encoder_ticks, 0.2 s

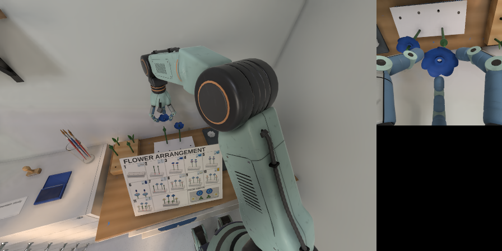R joints -18 26 71 -3 74 -33, 533 172 1082, 1 0 -100, 63 78 0, 53, tips 0 -34 146, 31 18 146, -30 17 146. Torso joints 259. Base. Camera 51 188 1509, 66 -20 -72, -28 -96 0
1841,2346,2857,2015,2890,1678,53,0,-34,146,31,18,146,-30,17,146,259,0,0,2048

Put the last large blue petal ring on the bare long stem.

1832,2356,2836,2017,2901,1679,50,0,-32,146,29,17,146,-29,16,146,259,0,0,2048
